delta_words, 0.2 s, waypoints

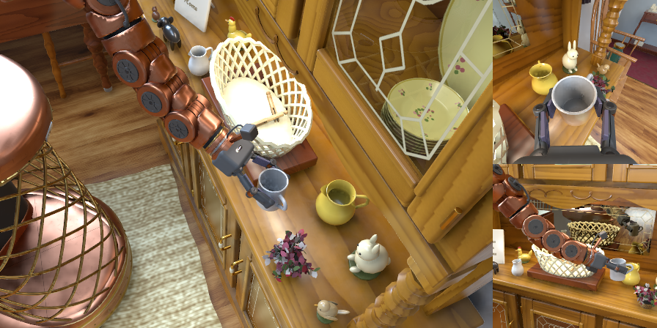R 96 809 464, 78 40 -48, -48 -10 -87, 57. Camera 953, 4 84 54, 100 -5 0

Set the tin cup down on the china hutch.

R right 5 down 44 near 2 tipaway 5 cw 1 tipright 1 close 9
